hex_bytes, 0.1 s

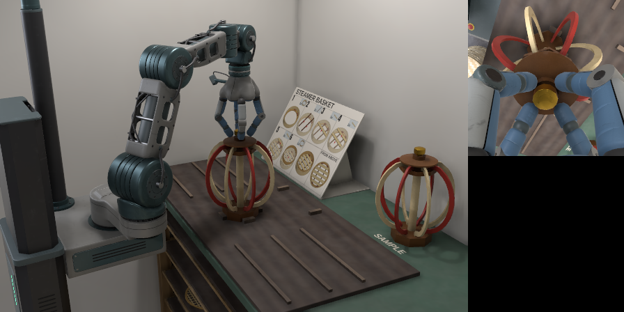R 9 480 1510, 0 100 0, 100 0 9, 36, tips 0 -28 158, 28 0 157, 0 28 157, -27 0 158. Base. Camera 753, -1 35 94, 100 2 0

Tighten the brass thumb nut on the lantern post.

80080080080B808565C61800800800800800800800800800800800800800800800
